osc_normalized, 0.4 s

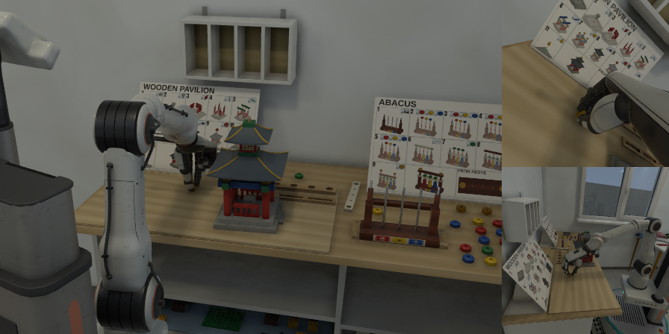R 616 248 39, 9 3 -100, 94 33 10, 6, tips 21 53 176, 34 78 178, 9 82 178, -14 57 90, -30 56 81. Base. Camera -636 -694 751, 79 46 -39, 51 -86 1

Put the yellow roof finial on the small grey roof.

[-0.002, -0.002, 0.050, 0.000, 0.000, 0.000, 1.00, 0.000, 0.000, 0.000, -0.003, -0.007, 0.003, -0.005, -0.006, 0.003, 0.001, 0.006, -0.034, -0.002, 0.008, -0.026, 0.000, 0.000, 0.000]
